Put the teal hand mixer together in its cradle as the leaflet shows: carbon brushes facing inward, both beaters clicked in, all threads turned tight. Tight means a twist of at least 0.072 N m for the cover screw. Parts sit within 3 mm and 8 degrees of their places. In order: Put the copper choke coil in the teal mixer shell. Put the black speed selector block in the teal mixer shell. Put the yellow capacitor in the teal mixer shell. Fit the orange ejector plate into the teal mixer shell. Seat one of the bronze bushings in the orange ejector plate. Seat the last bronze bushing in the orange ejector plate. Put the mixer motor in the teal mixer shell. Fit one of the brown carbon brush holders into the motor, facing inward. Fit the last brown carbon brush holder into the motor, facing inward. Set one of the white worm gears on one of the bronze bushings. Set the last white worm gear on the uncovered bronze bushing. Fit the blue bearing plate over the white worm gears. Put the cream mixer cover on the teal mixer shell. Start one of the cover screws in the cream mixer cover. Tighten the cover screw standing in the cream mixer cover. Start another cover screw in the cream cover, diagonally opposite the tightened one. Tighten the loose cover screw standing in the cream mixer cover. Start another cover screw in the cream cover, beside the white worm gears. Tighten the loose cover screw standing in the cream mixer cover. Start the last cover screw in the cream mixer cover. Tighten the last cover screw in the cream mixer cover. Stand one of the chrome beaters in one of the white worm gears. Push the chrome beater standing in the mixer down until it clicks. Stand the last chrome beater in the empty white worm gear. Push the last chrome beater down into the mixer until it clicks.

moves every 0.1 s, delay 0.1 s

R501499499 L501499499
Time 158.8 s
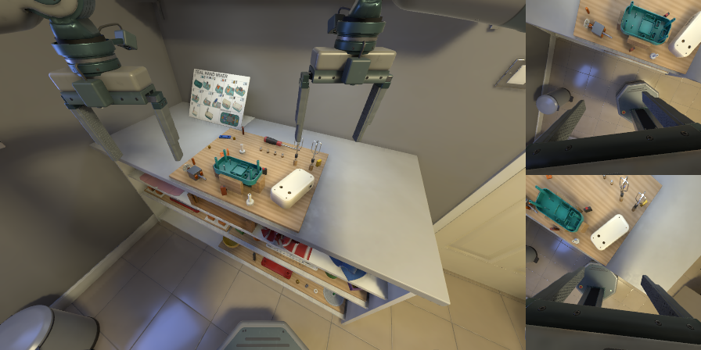C544 R538556340500600500600500499128e616503308 L435561328500600500600500499128e361508290

B501502496
B502509487
B504517475
B506525463
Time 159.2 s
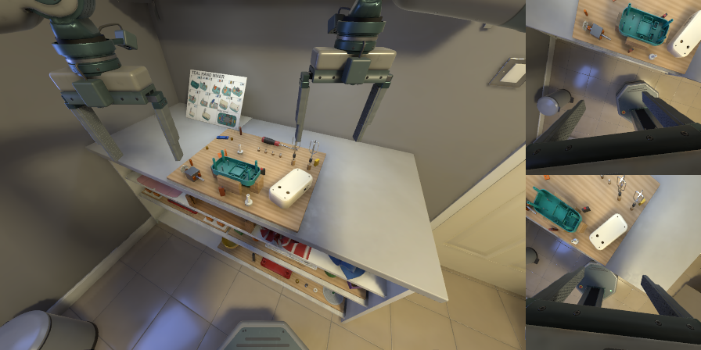C544 R538556340500600500600500499128e615503309 L435561329500600500600500499128e360508290

R497499499 B508533452
B510539442
B512543434
B513546429
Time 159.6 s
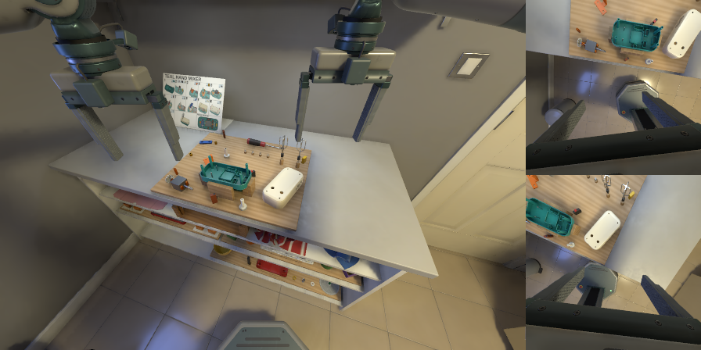C544 R539556340500600500600500499128e616503309 L436561329500600500600500499128e361508290

B514549426
B514550425
B514548426
B513546430
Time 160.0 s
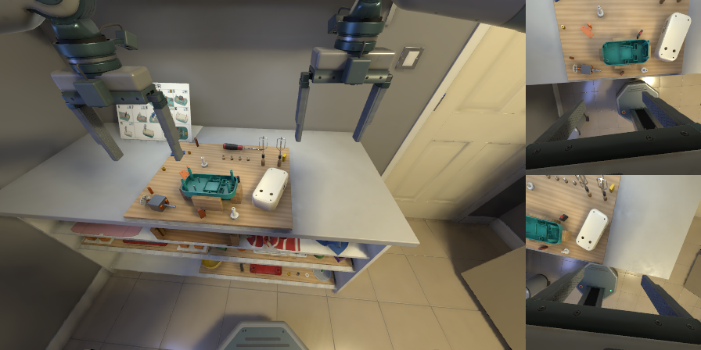C544 R539556340500600500600500499128e617503309 L436561329500600500600500499128e362508290

B512542436
B510537444
B508531453
B506524464
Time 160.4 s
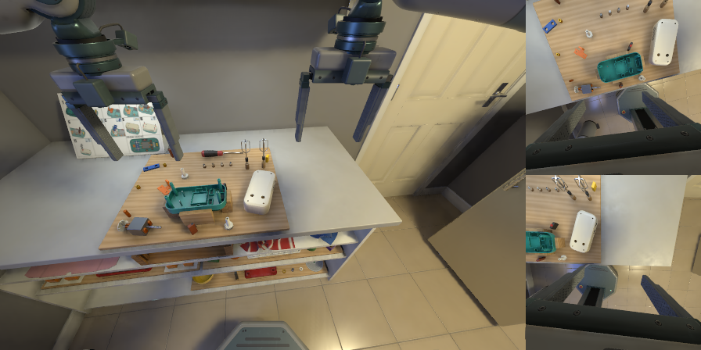C544 R539556340500600500600500499128e617503309 L436561329500600500600500499128e362508287

B504515477
B501507489
hold
hold
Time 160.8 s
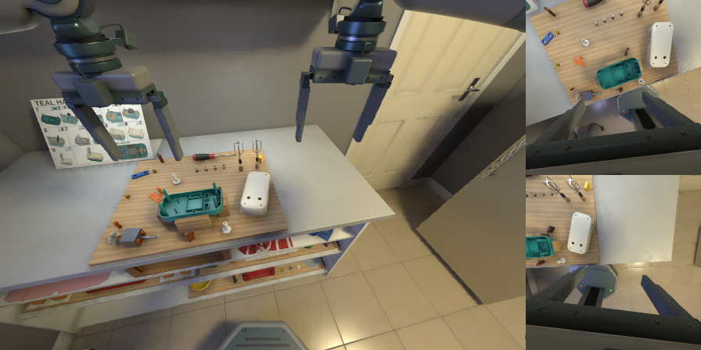C544 R539556339500600500600500499128e617503308 L436561328500600500600500499128e362508290

hold
hold
R511500492 L493506499
R524499483 L486513498
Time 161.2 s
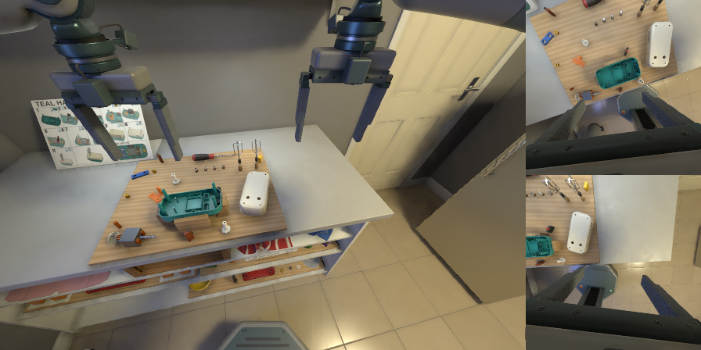C544 R540556338500600500600500499128e617503308 L435562328500600500600500499128e361508289

R536499475 L477522497
R541498471 L469528497
R539499473e534509474 L460536497
R533499477e528507476 L454543497500500500460
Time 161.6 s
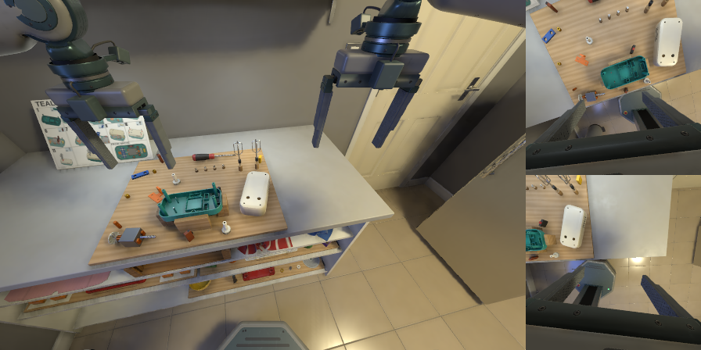C544 R552556331500600500600500499128e628506300 L424572328500600500600500499128e354516285

R521500485 L450547497500500500460
R511500491 L449549497500500500460
L449549497
L449550497e477535465
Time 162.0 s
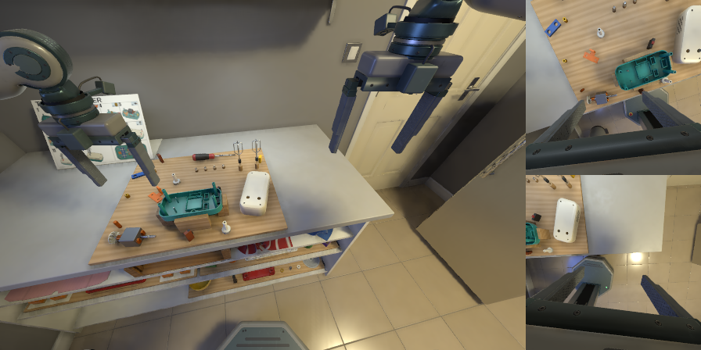C544 R556556328500600500600500499128e633507296 L410585328501600499600499499098e344529275

L450550496501500501460
L451550496501501501460
L453549496501500501468
R501499499 L455548497
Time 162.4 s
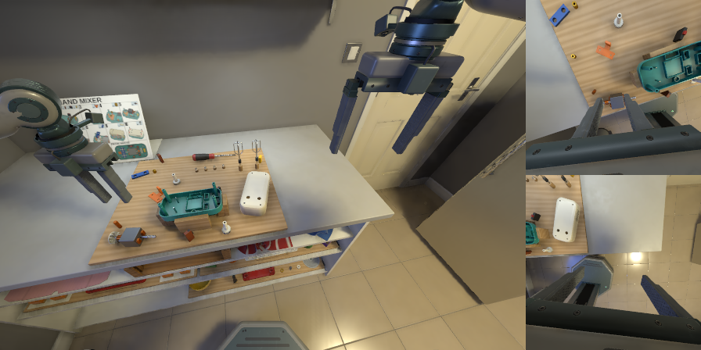C544 R556556328500600500600500499128e633507296 L393604327501600500600499499027e338540264

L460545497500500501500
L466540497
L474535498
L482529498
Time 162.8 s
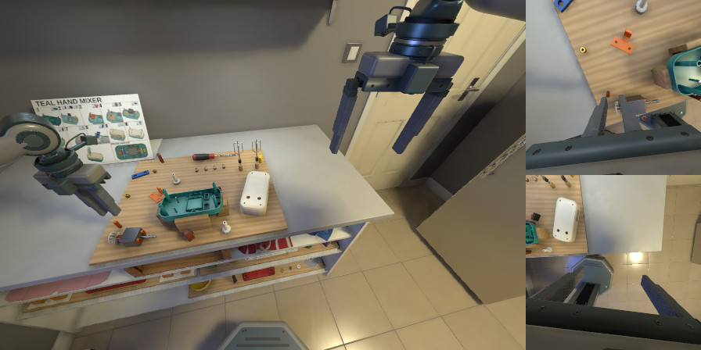C544 R556556328500600500600500499128e633507296 L383616327501600499600499499027e336547256

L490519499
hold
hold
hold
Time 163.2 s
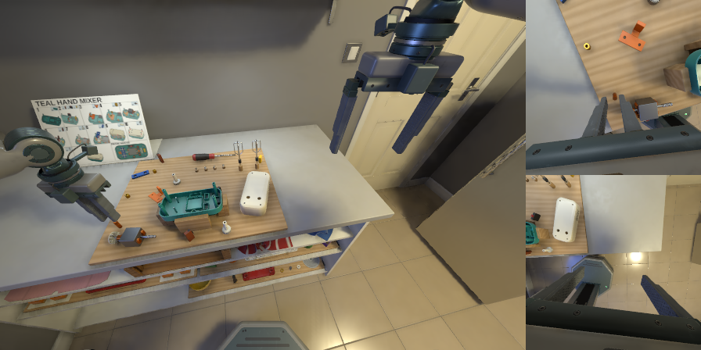C544 R556556328500600500600500499128e633507296 L380621327500600500600500499027e335549255

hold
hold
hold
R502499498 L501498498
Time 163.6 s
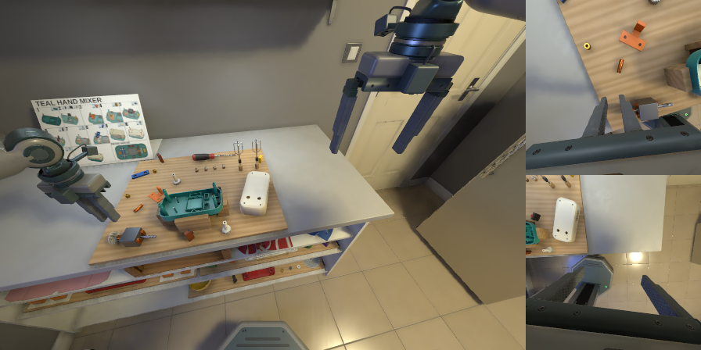C544 R556556328500600500600500499128e633507296 L380621327500600500600500499027e335549255

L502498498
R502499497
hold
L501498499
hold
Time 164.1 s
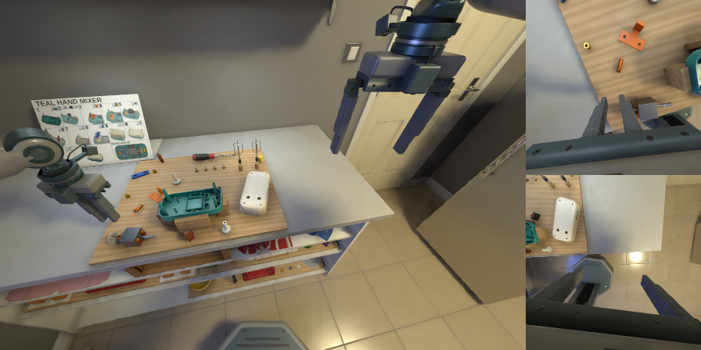C544 R556556328500600500600500499128e633507296 L380620327500600500600500499027e335549255

R501499499
hold
L502497501
L503492505
L506488512
L509488521e507486525
L513492529
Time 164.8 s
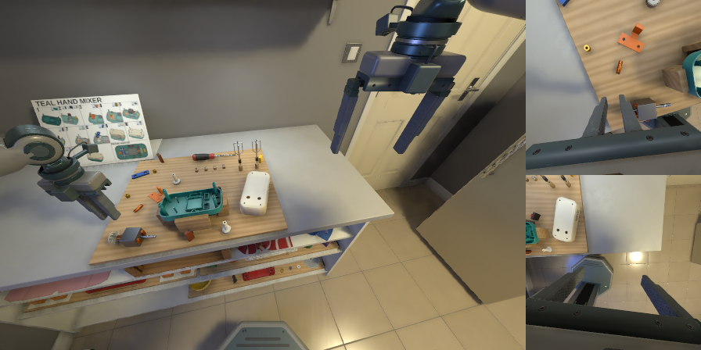C544 R556556328500600500600500499128e633507296 L382618330500600500600500499027e336547258

L514497533501500500500
L513503530
L511509524
L507510516
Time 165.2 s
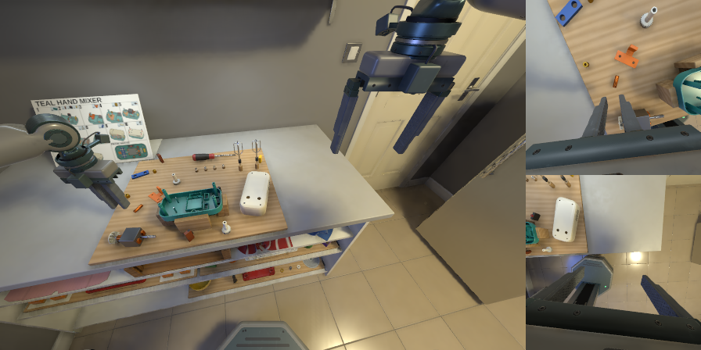C544 R556556328500600500600500499128e633507296 L385618339500600500600500499027e339543268

L504507509
hold
hold
hold
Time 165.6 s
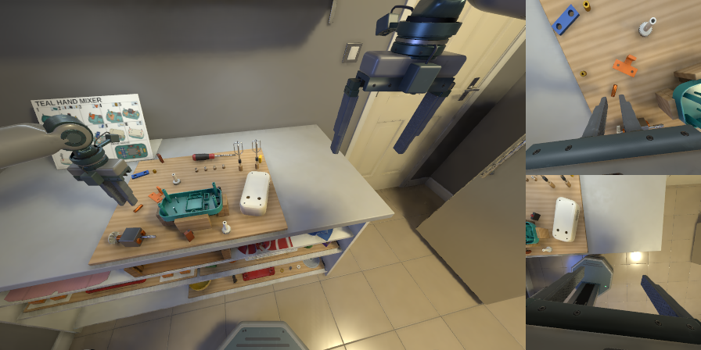C544 R556556327500600500600500499128e633507296 L386620342500600500600500499027e340543271

L501499499
hold
L502501500
L504505503
L505509504
L504512503
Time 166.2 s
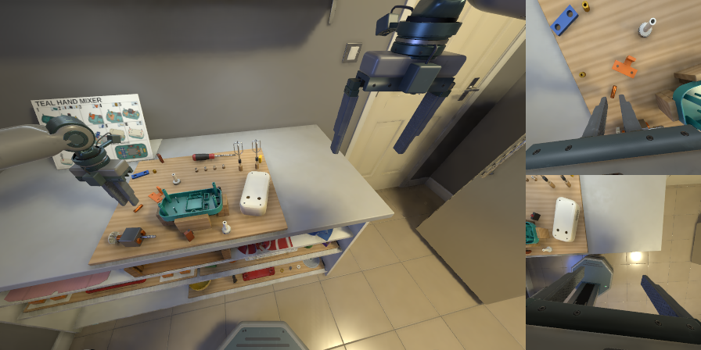C544 R556556327500600500600500499128e633507296 L387623343500600500600500499027e341544272

L502513501
L501511500
L501507499
L501503499
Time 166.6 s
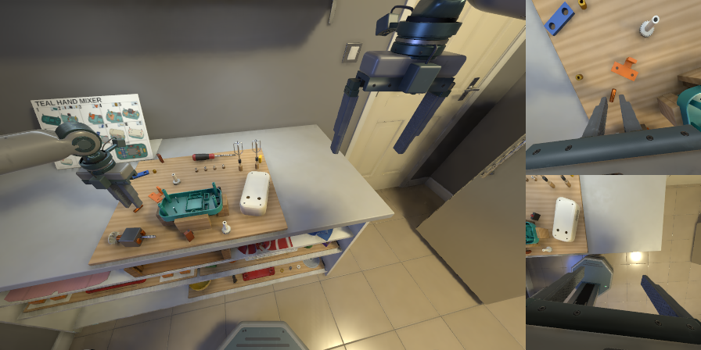C544 R556556327500600500600500499128e633507296 L387626344500600500600500499027e341545273

L501501499
hold
L501499499500500500473
hold
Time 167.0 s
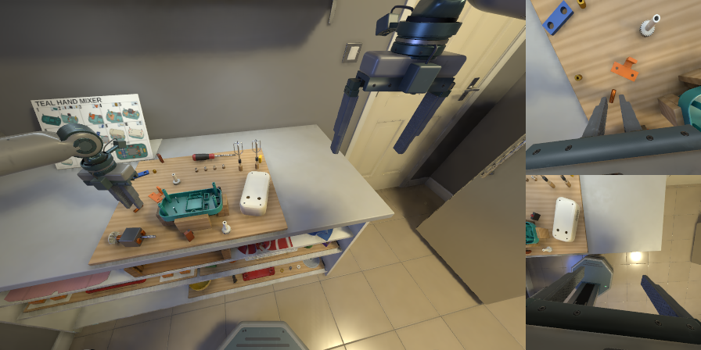C544 R556556327500600500600500499128e633507296 L388627344500600500600500499000e341545273

hold
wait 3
L501499499500500500527
hold
hold
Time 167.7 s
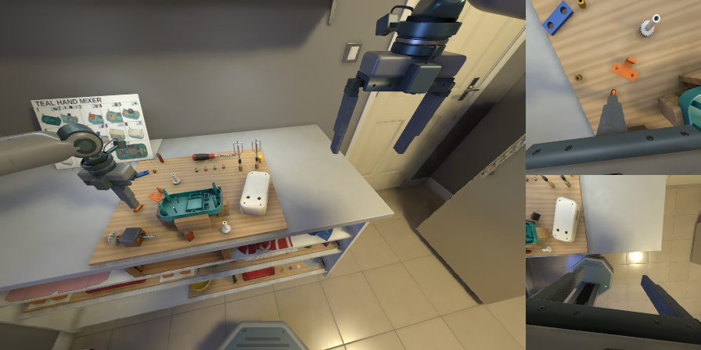C544 R556556327500600500600500499128e633507296 L388626344500600500600500499022e341545273

hold
L500496499
L500491499
L500485499
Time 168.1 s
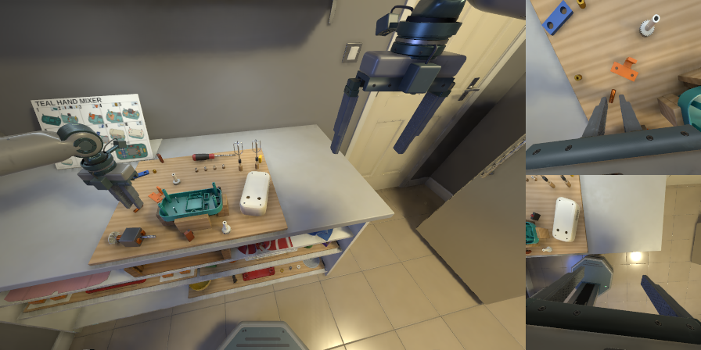C544 R556556327500600500600500499128e633507296 L388626344500600500600500499027e341545273

L501482499
L501483499
hold
hold
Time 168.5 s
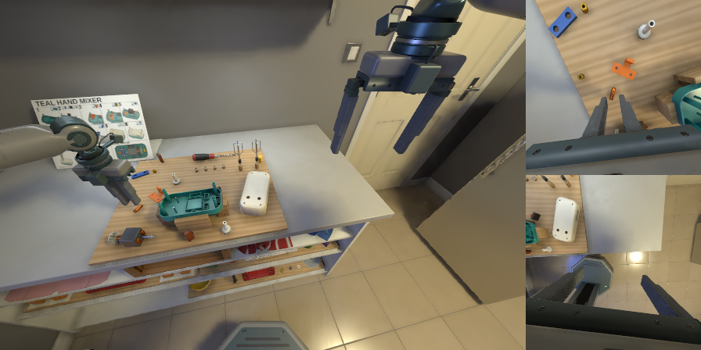C544 R556556327500600500600500499128e633507296 L387621344500600500600500499027e341544272

hold
hold
L501503502
L502508504
L502512503
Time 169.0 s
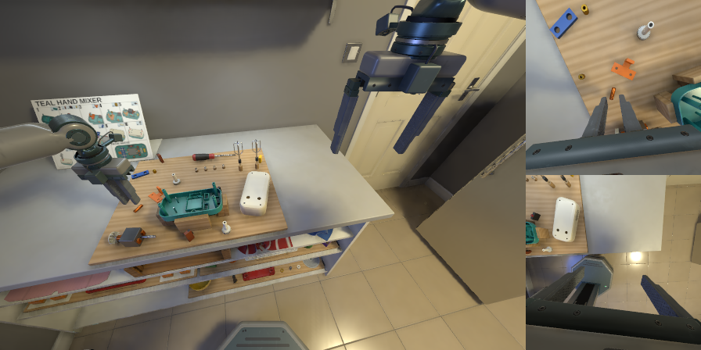C544 R556556327500600500600500499128e633507296 L388622344500600500600500499027e341544273

L502513502
L501511500
L500508499
L500505499
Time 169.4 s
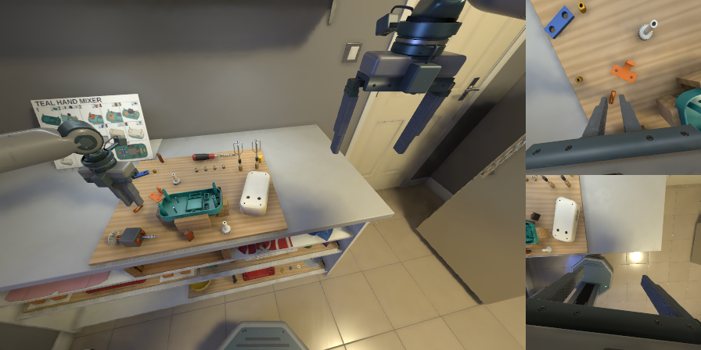C544 R556556327500600500600500499128e633507296 L388626345500600500600500499027e342545274

hold
hold
L501499499500500500473
hold
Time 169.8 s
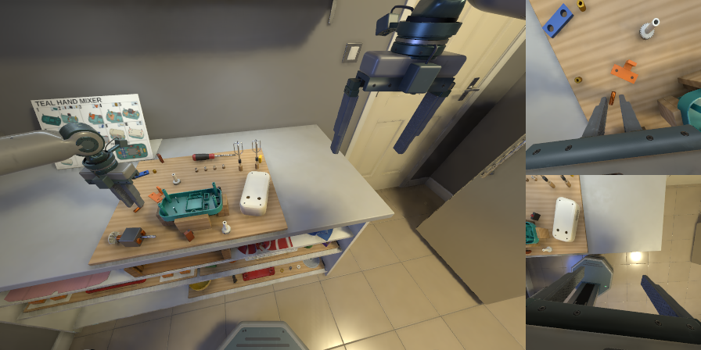C544 R556556327500600500600500499128e633507296 L388627345500600500600500499013e342545274

hold
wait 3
L500496499500507500500e501496502
L500494498500513500500e501495501
L500492497500518500500
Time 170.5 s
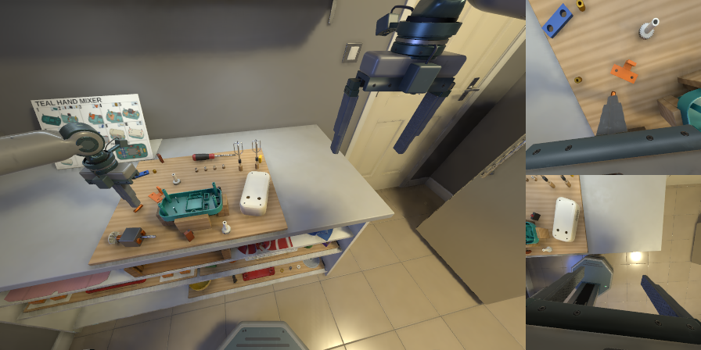C544 R556556327500600500600500499128e633507296 L388626345501600500600499495000e342544274

L500492497500520500540
L500491497501521500540
L500492497501521500540
L500493497500521500520
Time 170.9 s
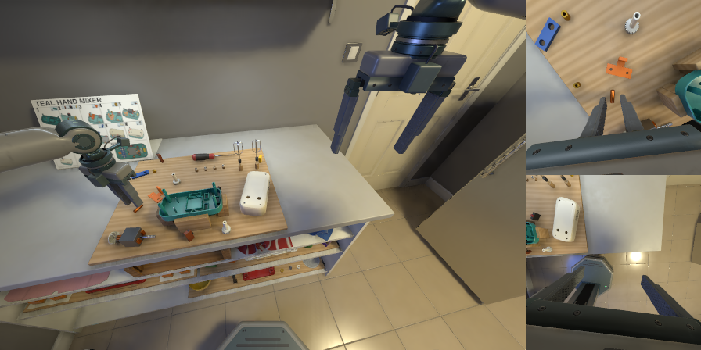C544 R556556327500600500600500499128e633507296 L388623344501600500596499471056e341544273

L500494498500520500500
L501495498500515500500
hold
hold
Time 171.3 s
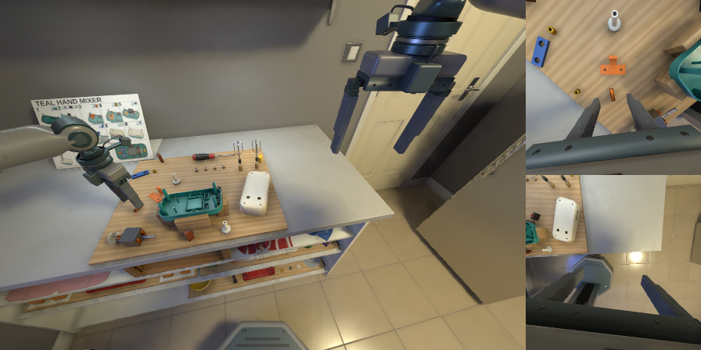C544 R556556327500600500600500499128e633507296 L387622344501600500589499455060e341544273

hold
L500499499
hold
L500499499499500501465
L501499500493499504500
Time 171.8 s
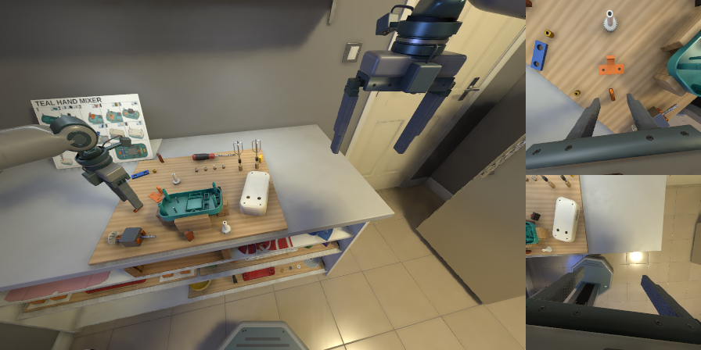C544 R556556327500600500600500499128e633507296 L387622344500600499588499453046e341544273

L501499500485498508500
L500502501475496513500e536485566
L500504502467495516500
L501506502462495518500
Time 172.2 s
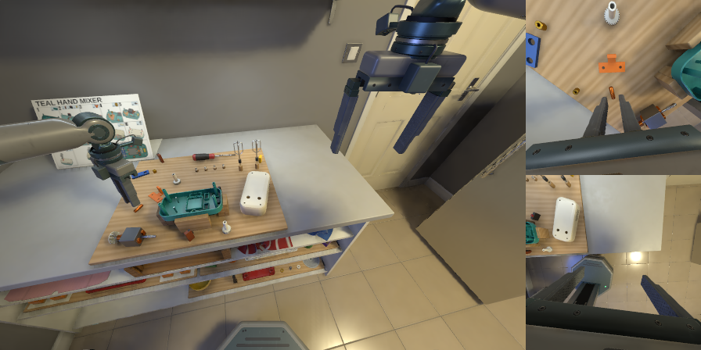C544 R556556328500600500600500499128e633507296 L387623344490597477590499457025e350540289

L502507502461495518500
L503508502465496516500
L503509501472496513500
L502510500482498509500
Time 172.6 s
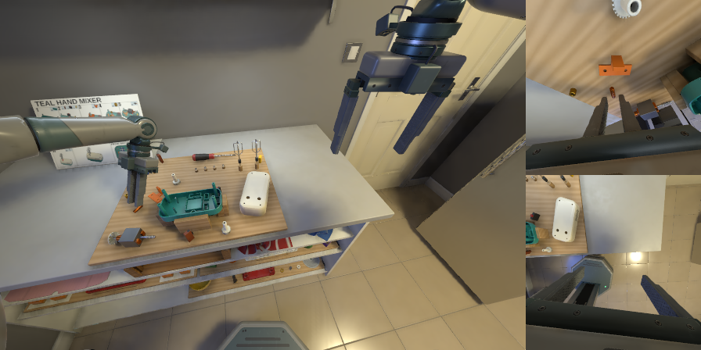C544 R556556327500600500600500499128e633507295 L387627345476575438593499462025e368544312

L501511499
L500510499e513508511
L500509499499500501475e509506508
hold
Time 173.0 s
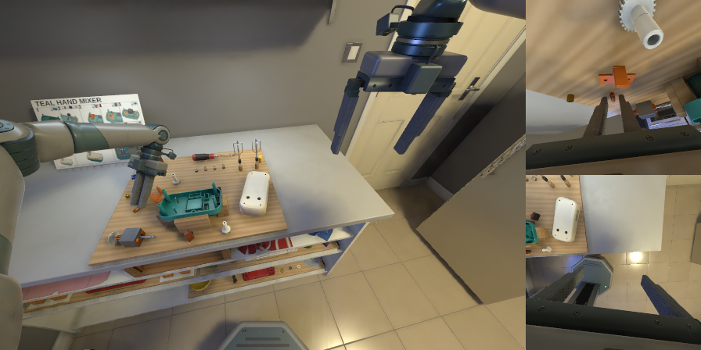C544 R556556327500600500600500499128e633507295 L387630345474571434593500463011e374548317

hold
hold
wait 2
L501492499
L501483499
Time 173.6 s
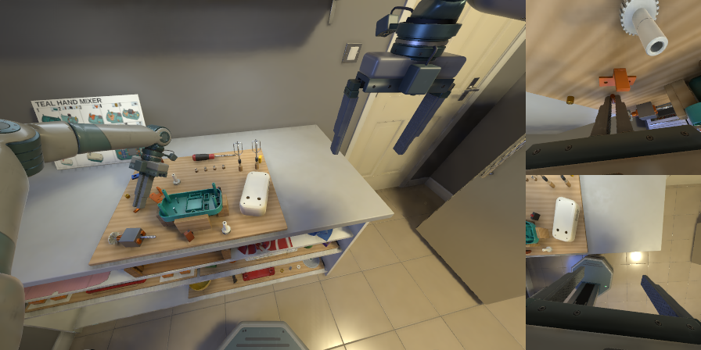C544 R556556327500600500600500499128e633507296 L387630345474571434593500463010e374548318

L500474499505500498500
L500473498509500496500
L499480497519500492500
L499489498528500489500e454480451
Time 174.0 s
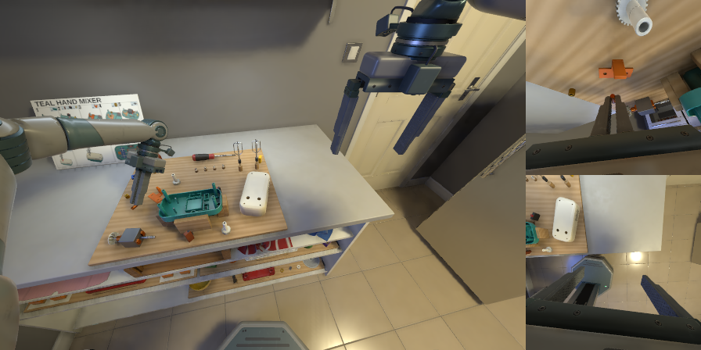C544 R556556327500600500600500499128e633507295 L387624345475575439593500462010e368542312

L499496498537500485500
L500499499544499482500
L501500500549499480500
L502499501551499478500
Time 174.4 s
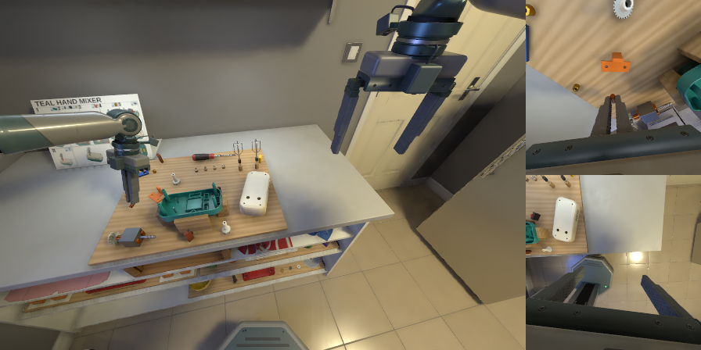C544 R556556327500600500600500499128e633507295 L387622345489596474593501463010e348540286

L502497501552500478500
L502496501552500479500
L501495500549500480500
L501494499544500482500
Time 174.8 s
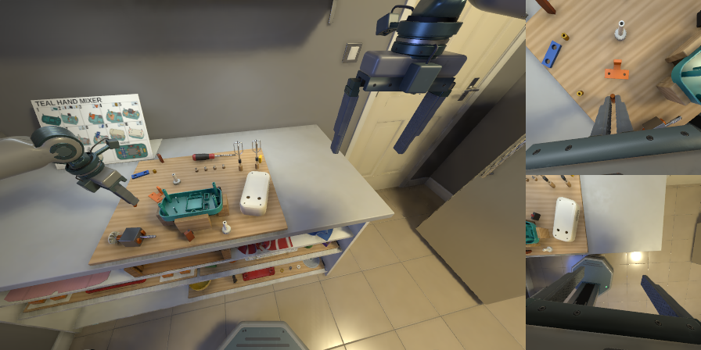C544 R556556328500600500600500499128e633507296 L387623346514592535593500463010e334552249

L500499498536500486500
L500504497527501490500
L501510497517501494500
L501513498
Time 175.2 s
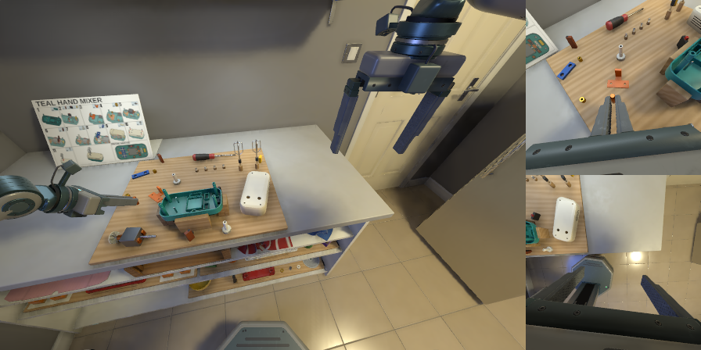C544 R556556328500600500600500499128e633507296 L387624346526573563593500463010e333558228

L501514499
L500513499
L500509499
hold
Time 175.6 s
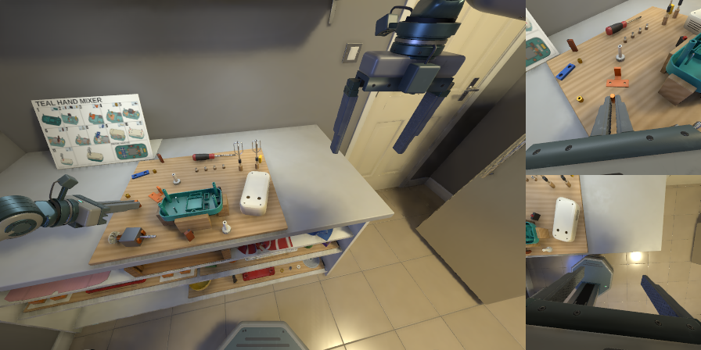C544 R556556328500600500600500499128e633507296 L387628346527571566593500462010e333558227

hold
hold
hold
L501500498
L501499499499500500514e501504502
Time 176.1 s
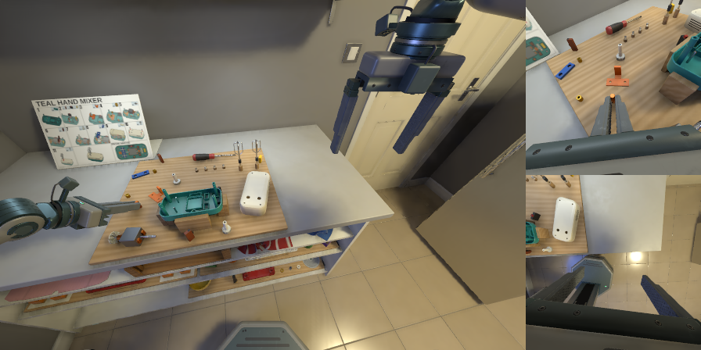C544 R556556328500600500600500499128e633507296 L387628346527570566593500463010e333558227

hold
hold
hold
L500498498
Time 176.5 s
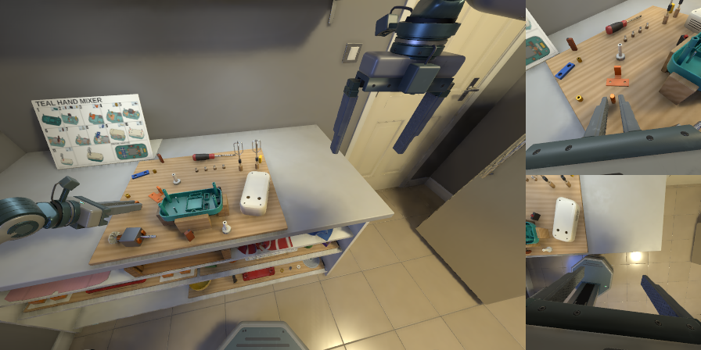C544 R556556328500600500600500499128e633507296 L387628346527571566593500462024e333559227

L500495497
L499491495
L498486492
L496481489
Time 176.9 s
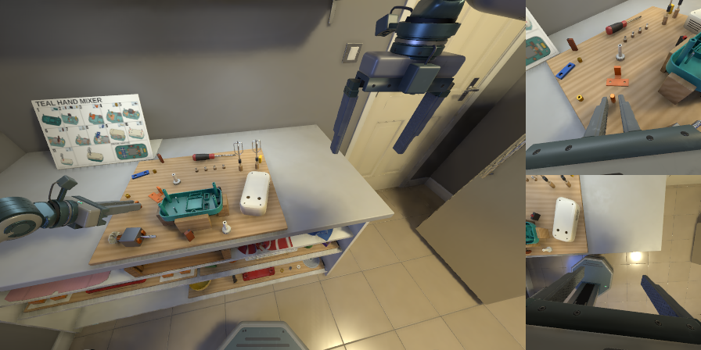C544 R556556328500600500600500499128e633507296 L387626345527571565593500463024e333560225

L496475486
L496473485
L497479488
hold
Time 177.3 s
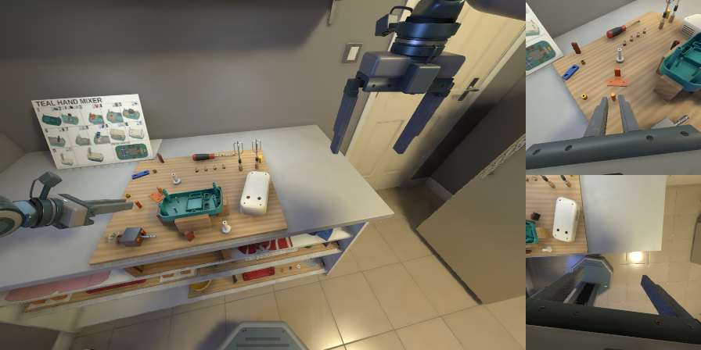C544 R556556328500600500600500499128e633507296 L385618340527571566593500463024e334561219

hold
hold
hold
hold
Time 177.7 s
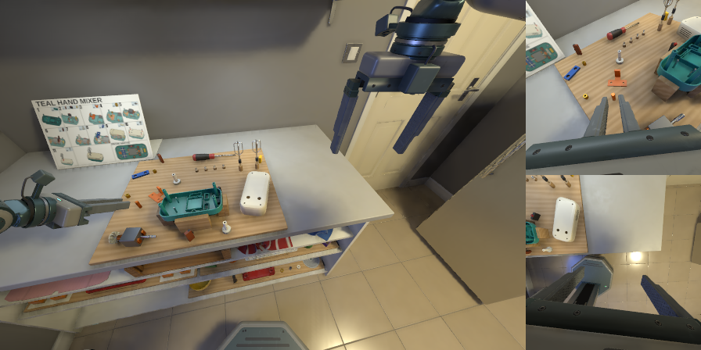C544 R556556328500600500600500499128e633507296 L385618340527571565593500462024e334561218

L502496502493500503500
L503494505485499506500
L504495510474499510500
L505499512466499513500
